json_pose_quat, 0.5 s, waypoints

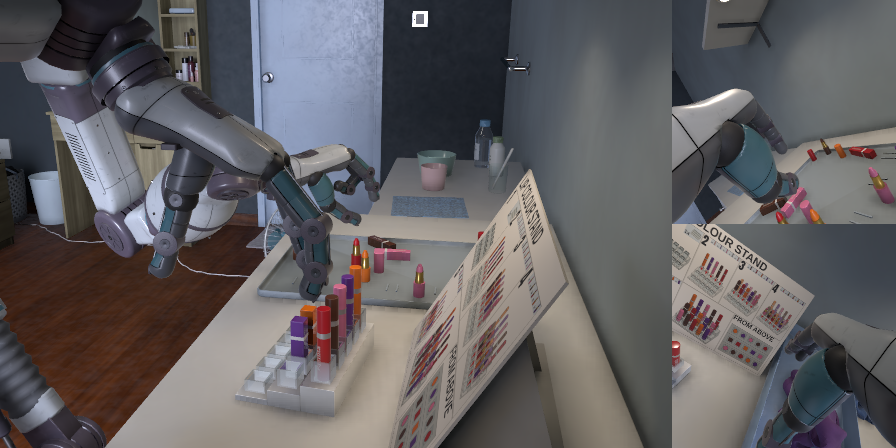R 581 -280 253, 0 0 -100, 100 0 0, 119, tips 21 -14 152, 30 130 154, 6 130 155. L 581 308 151, 49 45 -74, -48 -57 -67, 17, tips 22 -31 153, 23 -84 155, 9 -54 92. Base. Camera 793 -796 462, -22 93 -30, 97 23 0
{"right": {"position": [0.581, -0.280, 0.253], "rotation": [0.001, 0.707, 0.707, 0.000], "gripper": 0.119, "thumb": [0.021, -0.014, 0.152], "index": [0.030, 0.130, 0.154], "middle": [0.006, 0.130, 0.155]}, "left": {"position": [0.581, 0.308, 0.151], "rotation": [0.322, -0.871, 0.336, -0.158], "gripper": 0.017, "thumb": [0.022, -0.031, 0.153], "index": [0.023, -0.084, 0.155], "middle": [0.009, -0.054, 0.092]}, "base": [0.000, 0.000, 0.000]}

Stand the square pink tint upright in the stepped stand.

{"right": {"rotation": [0.000, 0.707, 0.707, 0.000]}, "left": {"position": [0.587, 0.391, 0.119], "rotation": [0.146, -0.969, 0.117, -0.162], "index": [0.023, -0.085, 0.155], "middle": [0.009, -0.054, 0.093]}}
